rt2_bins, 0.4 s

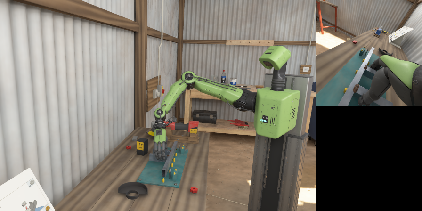R 484 -401 860, -9 15 -98, 85 52 0, 82, tips 16 -2 125, 21 95 125, 4 95 125, -13 95 121. Base. Camera 1451 452 1405, -71 -67 -21, -69 73 2

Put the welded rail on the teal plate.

0 128 128 120 121 125 127 76 127 128 128 128 128 128 128 128 128 128 128 128 128 128 128
